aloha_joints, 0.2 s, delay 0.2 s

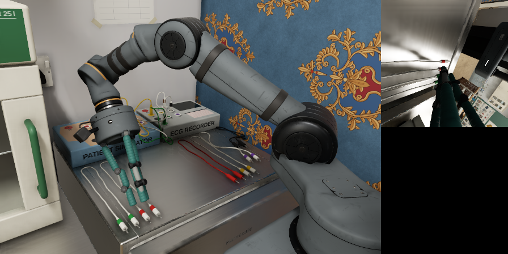R joints 28 -57 54 69 -20 115 16, 418 151 42, -64 0 -77, -38 -86 33, 20. Torso joints 697. Camera -55 392 451, 72 -56 -41, -60 -80 5
[0.496, -1.001, 0.946, 1.196, -0.347, 1.999, 0.287, 0.16, 0.697]

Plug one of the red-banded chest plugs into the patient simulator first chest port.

[0.468, -0.959, 1.029, 1.183, -0.334, 2.004, 0.252, 0.16, 0.697]
